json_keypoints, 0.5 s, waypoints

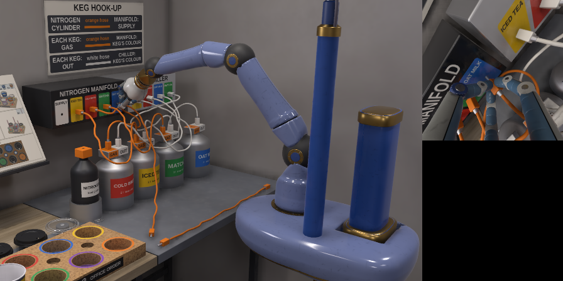R 790 10 339, 78 -16 -60, -62 -12 -77, 8, tips 0 -8 143, 13 5 146, -13 4 145. Base. Camera -568 1346 702, 56 -79 -26, -81 -58 2
{"arm": {"points": [695.8, 28.9, 411.3, 798.2, 11.8, 349.5, 780.9, 8.3, 328.0], "thumb": [0.0, -7.8, 142.8], "index": [12.9, 4.7, 145.5], "middle": [-13.5, 4.3, 145.5]}, "base": [0.0, 0.0, 0.000]}

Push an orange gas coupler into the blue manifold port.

{"arm": {"points": [701.9, 28.4, 409.6, 802.6, 11.6, 345.8, 790.3, 9.0, 330.2], "thumb": [0.0, 6.5, 134.6], "index": [-14.1, -8.2, 126.5], "middle": [13.6, -8.4, 126.5]}, "base": [0.2, 0.0, 0.000]}
